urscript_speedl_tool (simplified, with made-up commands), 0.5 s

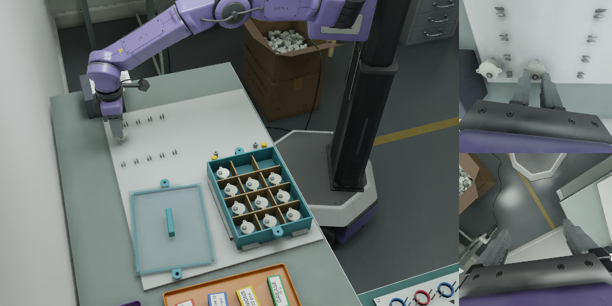R 45 762 1482, 0 100 0, -5 0 -100, 94. L -294 982 1001, 0 100 0, 15 0 -99, 22. Base. Camera 1036, 1 73 68, 100 -1 0

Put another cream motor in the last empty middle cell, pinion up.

right: speedl(in_tool([0.000, 0.000, 0.000, 0.00, 0.00, 0.00]), a=5)
right: rq_move(0)
left: speedl(in_tool([0.001, 0.001, 0.002, 0.00, 0.00, 0.00]), a=5)
left: rq_move(255)
set_base([0.000, 0.000, 0.000])
